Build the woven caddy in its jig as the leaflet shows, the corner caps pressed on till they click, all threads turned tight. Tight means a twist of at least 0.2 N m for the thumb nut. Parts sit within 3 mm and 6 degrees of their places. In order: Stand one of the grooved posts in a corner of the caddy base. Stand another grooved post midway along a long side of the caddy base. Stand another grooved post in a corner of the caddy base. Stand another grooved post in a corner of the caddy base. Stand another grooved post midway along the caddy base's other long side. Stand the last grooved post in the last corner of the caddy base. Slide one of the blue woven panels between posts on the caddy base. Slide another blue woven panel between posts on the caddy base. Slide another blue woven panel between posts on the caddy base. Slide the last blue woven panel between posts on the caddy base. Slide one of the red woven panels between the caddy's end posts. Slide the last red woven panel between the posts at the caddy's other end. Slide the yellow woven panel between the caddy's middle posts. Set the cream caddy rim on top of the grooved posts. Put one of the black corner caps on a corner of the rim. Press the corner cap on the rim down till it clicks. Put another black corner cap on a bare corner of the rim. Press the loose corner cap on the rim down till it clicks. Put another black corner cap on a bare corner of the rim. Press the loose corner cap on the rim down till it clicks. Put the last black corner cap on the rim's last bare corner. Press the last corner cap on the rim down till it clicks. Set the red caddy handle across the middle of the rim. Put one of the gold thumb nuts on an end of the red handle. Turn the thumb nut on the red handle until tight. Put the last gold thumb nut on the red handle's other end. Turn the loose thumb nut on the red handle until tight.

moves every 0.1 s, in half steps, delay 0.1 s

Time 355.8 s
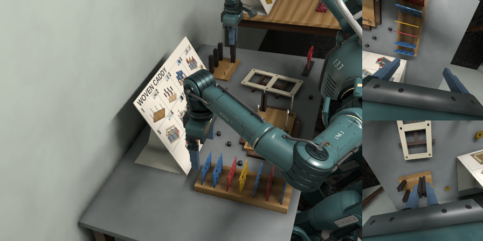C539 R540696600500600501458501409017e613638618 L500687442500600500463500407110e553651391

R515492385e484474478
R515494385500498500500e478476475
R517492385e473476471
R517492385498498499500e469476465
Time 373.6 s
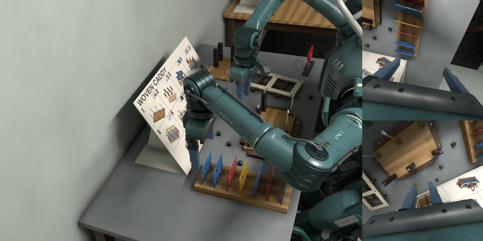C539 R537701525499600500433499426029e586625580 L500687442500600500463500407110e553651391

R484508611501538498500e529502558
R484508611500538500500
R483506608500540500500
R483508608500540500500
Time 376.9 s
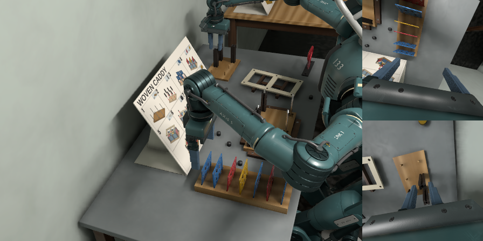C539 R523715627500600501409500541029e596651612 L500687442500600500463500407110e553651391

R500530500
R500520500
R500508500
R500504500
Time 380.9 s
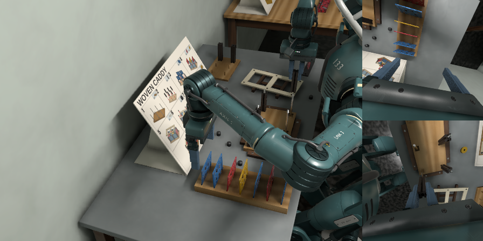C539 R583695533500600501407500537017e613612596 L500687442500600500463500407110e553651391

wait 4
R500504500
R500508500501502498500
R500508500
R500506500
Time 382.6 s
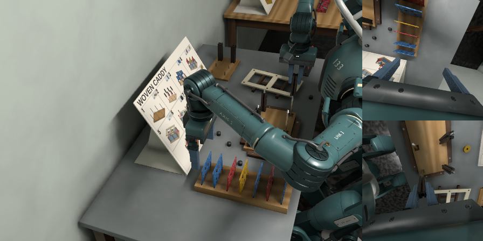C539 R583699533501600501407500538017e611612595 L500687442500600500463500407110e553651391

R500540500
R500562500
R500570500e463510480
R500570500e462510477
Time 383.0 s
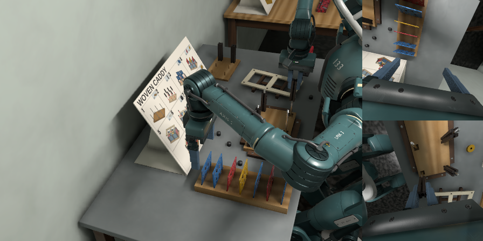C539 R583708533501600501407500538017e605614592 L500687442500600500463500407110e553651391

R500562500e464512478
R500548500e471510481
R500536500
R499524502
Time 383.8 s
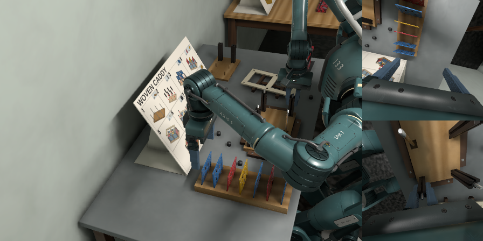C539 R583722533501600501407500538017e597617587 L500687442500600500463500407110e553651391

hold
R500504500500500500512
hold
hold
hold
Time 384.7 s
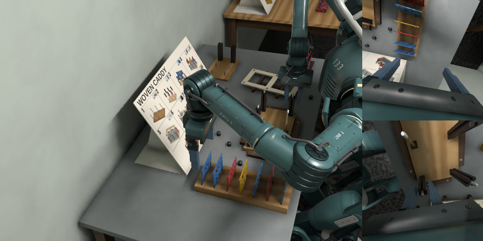C539 R583718533501600501407500538029e599617588 L500687442500600500463500407110e553651391

R495408511
R487422529e558492543
R478450556
R467482581
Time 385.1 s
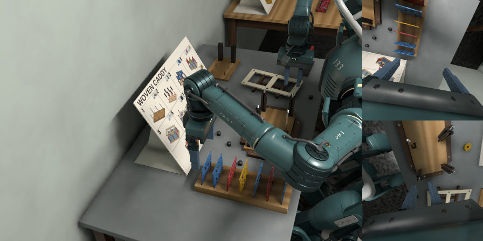C539 R581700539500600501407500538029e613615599 L500687442500600500463500407110e553651391

R460502598500502500500
R457510603
R457510603e536538548
R457510603e533534540
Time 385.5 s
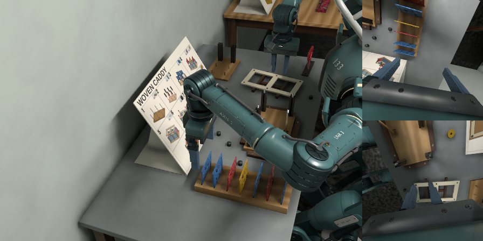C539 R574701557501600500408500539029e619621610 L500687442500600500463500407110e553651391

R455510603e525546542
R457510603502502501500e518556543
R456510605e515550535
R456508605e511550529
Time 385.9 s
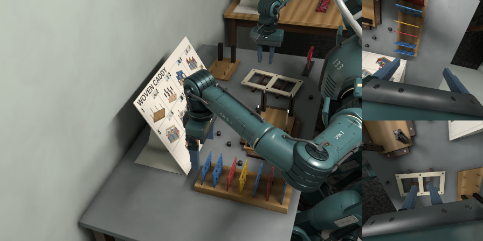C539 R565703578501600500408501539029e625631619 L500686442500600500463500407110e553651391

R457510603500502500500e506544522
R457510603
R457508603
R457508603
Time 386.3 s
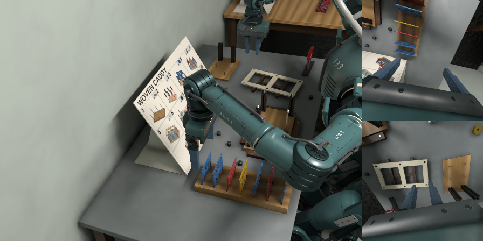C539 R556705600501600500408501540029e626640623 L500687442500600500463500407110e553651391

R455510603502502501500
R456510601
R459508594
R464506583
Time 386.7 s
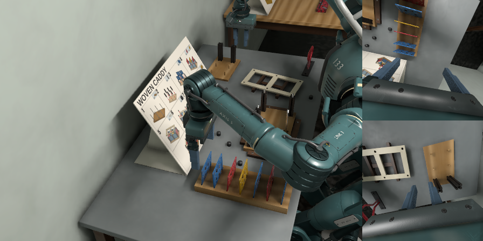C539 R548707621501600500409501541029e623644624 L500687442500600500463500407110e553651391

R473510562
R480516541
R489520521
R494518508e493500497
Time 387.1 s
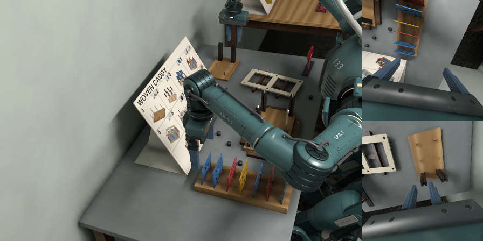C539 R543709633501600500409501541029e617647623 L500687442500600500463500407110e553651391

R499512502
R498506499
hold
hold
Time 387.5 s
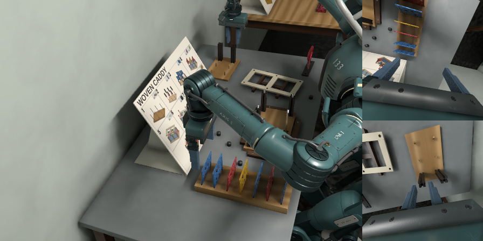C539 R542712633501600501409501541029e616647623 L500687442500600500463500407110e553651391

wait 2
R503518499500502500500
R503538499
R503548499
R500540500e501528507
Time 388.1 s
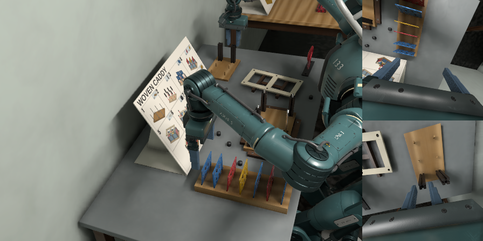C539 R543716633501600501409501542029e616649623 L500687442500600500463500407110e553651391

R500530500e501526507
R500520500
R500510500
hold
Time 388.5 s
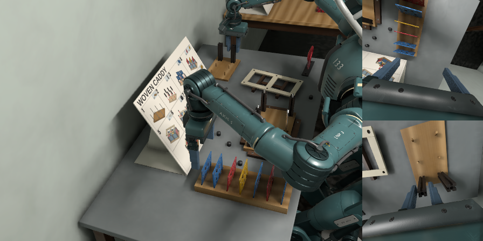C539 R543722633501600501409501542029e615653624 L500686442500600500463500407110e553650391

hold
R500500500500500500470
hold
hold
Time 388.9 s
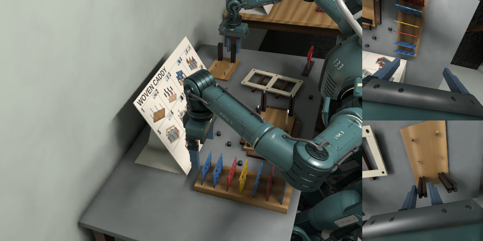C539 R543723633501600501409501542025e616653624 L500687442500600500463500407110e553650391

hold
hold
hold
R500478500
R500452500
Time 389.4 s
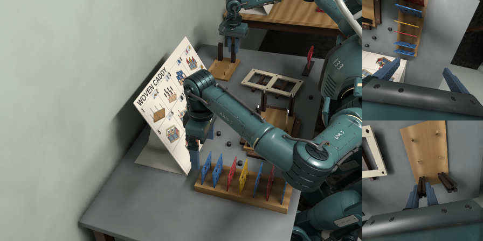C539 R543723633501600501409501542017e615653624 L500687442500600500463500407110e553650391

R500422500
R502406496
R505404478
R511416455
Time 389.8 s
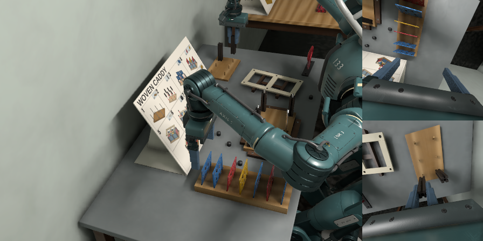C539 R543709633501600501409500542017e617648623 L500687442500600500463500407110e553650391

R518444423e522464494
R522468398500498500500
R525484387
R525486387
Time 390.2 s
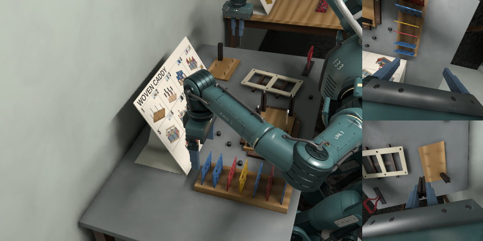C539 R546696618500600501409500541017e621641622 L500687442500600500463500407110e553651391

R525488387
R526488385
R525486387498498499500e490472483
R525486387e484468478
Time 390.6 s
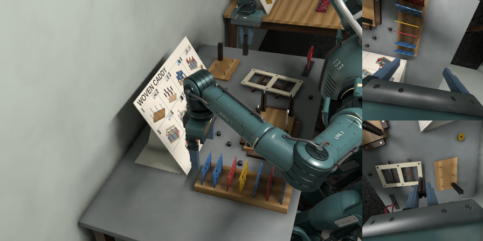C539 R552693592500600501409500541017e621636620 L500687442500600500463500407110e553651391

R525486387e477466473
R526488385500498500500
R528488386
R527492387
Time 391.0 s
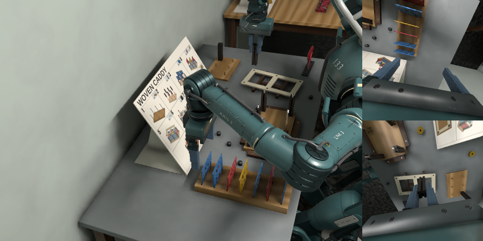C539 R557690568500600502408500540017e615629613 L500687442500600500463500407110e553651391

R527494387
R530496386e462462446
R532498387498498499500e461462439
R532502387e461466435
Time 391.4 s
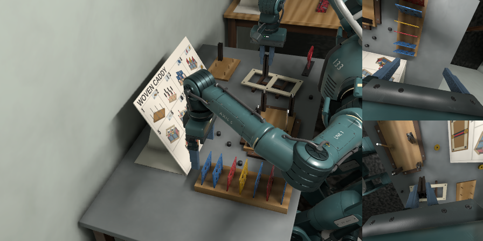C539 R563689545500600501408500540017e607622602 L500687442500600500463500407110e553651391

R533504388e459470430
R533506390497498501500e461472424
R531506400
R526506415
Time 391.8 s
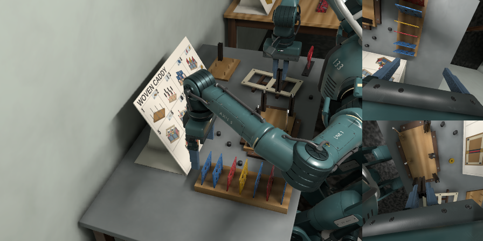C539 R569689525500600501408500538017e600617591 L500687442500600500463500407110e553650391

R519510436
R512514457
R507516479500500500500
R501514492
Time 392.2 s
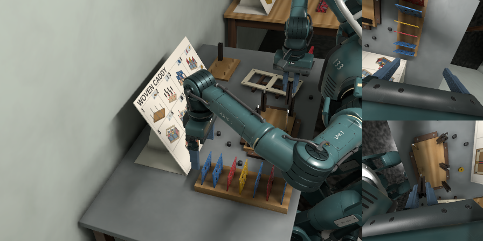C539 R574692510500600500408500538017e595614578 L500687442500600500463500407110e553651391

R500512500
hold
hold
hold
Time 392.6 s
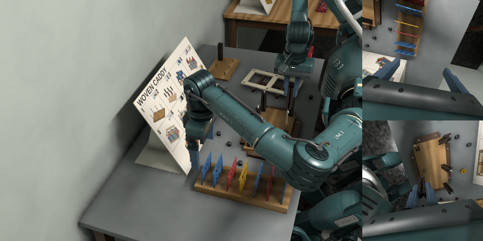C539 R574694510500600501408500538017e594615578 L500687442500600500463500407110e553651391

hold
R500506500
R499510502500498500500
R499512502
R499508502
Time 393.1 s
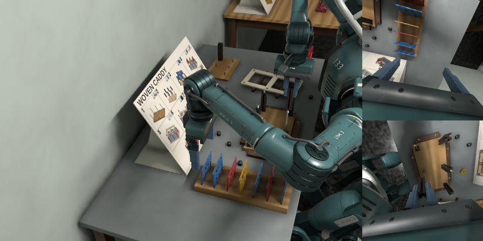C539 R574695510500600501407500538017e594615578 L500687442500600500463500407110e553651391

R500506500
R500506500
R500508500
R500508500
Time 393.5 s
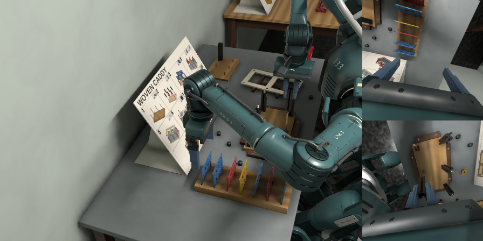C539 R574696510500600500407500537017e593616578 L500687442500600500463500407110e553651391

R500506500
hold
hold
hold
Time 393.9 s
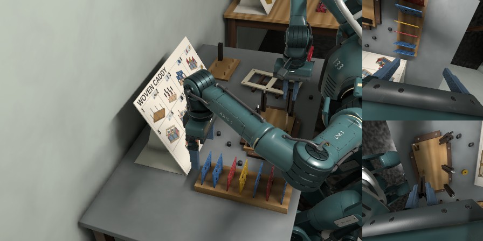C539 R574698510500600501407500537017e593616577 L500687442500600500463500407110e553651391

R500518500
R500540500
R500564500
R500574500e476518479
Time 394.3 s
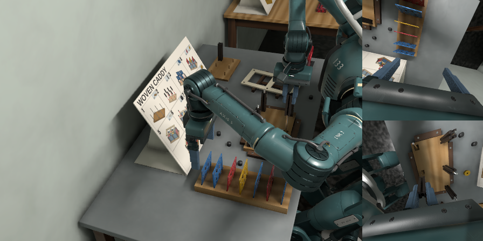C539 R574703510500600501407500537017e591617577 L500687442500600500463500407110e553651391

R500574500e475518476
R500566500e476518479
R500552500e481516483
R499538502
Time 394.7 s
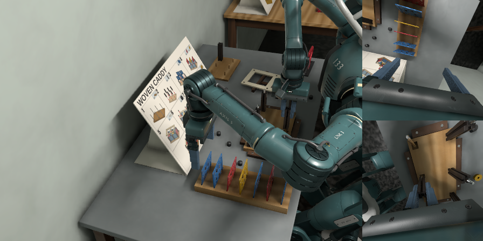C539 R574718510500600501407500537017e586621572 L500686442500600500463500407110e553650391

R499524502
R500516500
hold
R500506500
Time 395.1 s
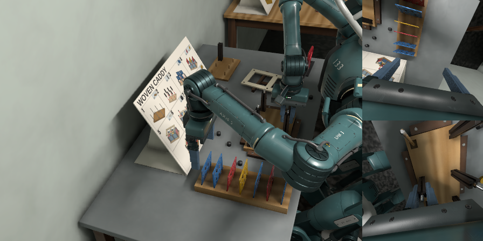C539 R574722510500600501407500537017e584623570 L500687442500600500463500407110e553651391

hold
hold
R500506500500500500512
hold
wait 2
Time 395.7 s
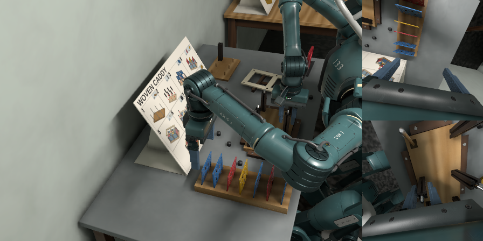C539 R574723510500600501407500537029e584624570 L500687442500600500463500407110e553651391

R500486500
R500464500
R500436500
R500410500
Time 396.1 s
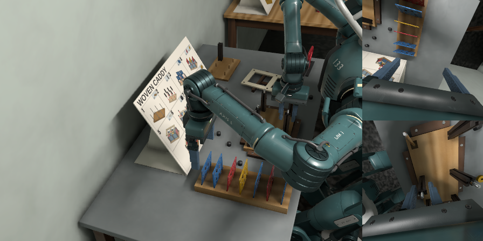C539 R574718510500600501407500537029e585623571 L500687442500600500463500407110e553651391

R496402509
R490416528
R480446557e538492558
R470478585500502500500e536506572
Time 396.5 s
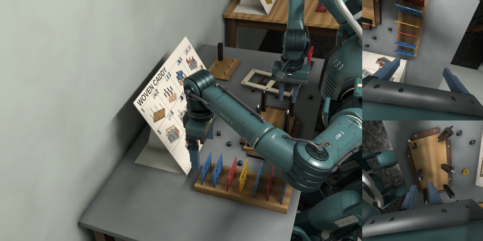C539 R572699516500600500407500537029e594617582 L500687442500600500463500407110e553651391

R466500603e535520581
R464510609e535530581
R461510610e535532574
R461510610501502498500e536532568
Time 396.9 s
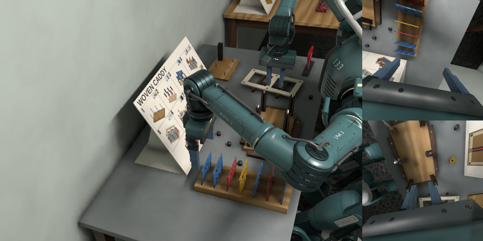C539 R564700538500600500407500538029e602623599 L500687442500600500463500407110e553651391

R461510610e537532560
R464510609e538532554
R462508608502502501500
R461508610
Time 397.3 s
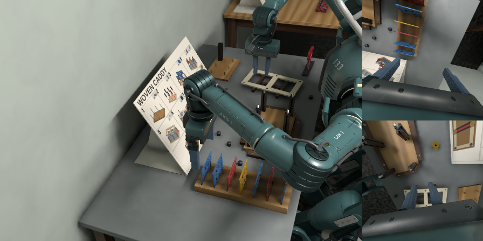C539 R557702557501600500408501539029e607628608 L500687442500600500463500407110e553651391

R461508610
R462508608
R462508608e517522521
R462510608502502501500
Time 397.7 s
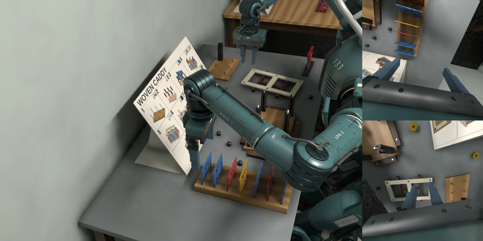C539 R549704583501600500408501539029e614636617 L500687442500600500463500407110e553651391

R461508610
R462508608
R462508608500502500500
R462508608
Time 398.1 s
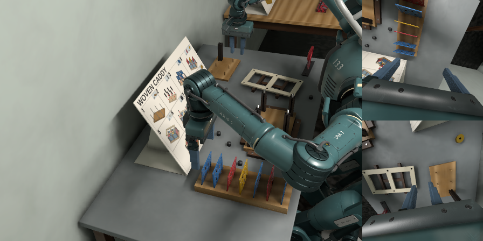C539 R541706605501600500409501541029e614641619 L500687442500600500463500407110e553651391

R461508610
R462508608e467520490
R462508601e461520485
R465508590502502501500
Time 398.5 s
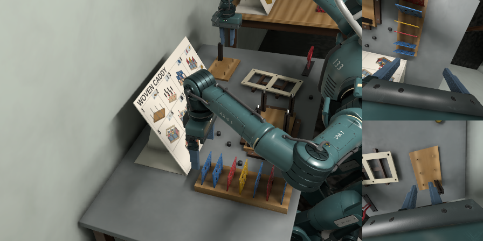C539 R533707628501600500409501541029e607646618 L500687442500600500463500407110e553651391

R474510569
R481516548
R486518527
R493518510
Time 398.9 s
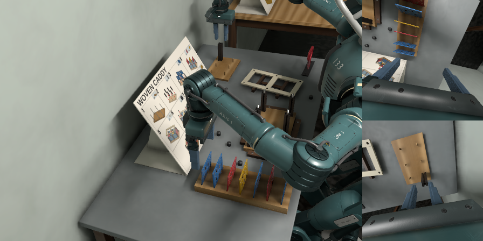C539 R530710639501600501409501542029e601650615 L500687442500600500463500407110e553650391

R497514501
hold
R498504499
hold
